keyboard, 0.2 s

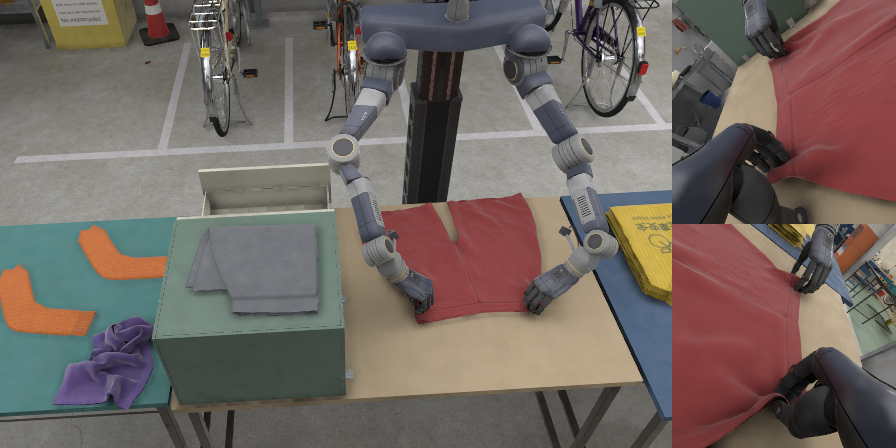R 197 1356 1033, 0 100 0, 98 0 -20, 0, tips 15 44 122, 22 58 126, 5 57 125, -13 52 121, -27 54 109. L 545 1364 1039, -5 100 -2, 94 5 33, 56, tips 15 -9 125, 21 -80 125, 4 -80 125, -12 -80 122, -28 -82 110. Base. Camera 2181, -2 71 70, 100 2 0

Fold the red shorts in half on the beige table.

L> d7 r2 w2 x4 thumb 0 -1 0
